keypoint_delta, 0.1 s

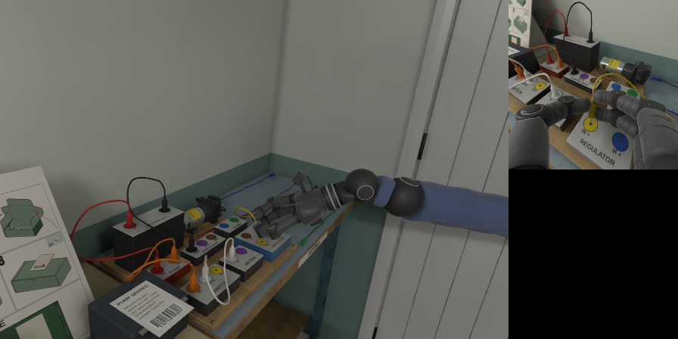R 37 399 737, -86 50 8, 9 0 100, 3, tips 0 -15 158, 15 9 160, -15 13 160. Base. Camera 1304, 3 33 94, 100 -8 0

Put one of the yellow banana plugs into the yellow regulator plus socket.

R500502500500501504499501495t500506497i500494497m500494497
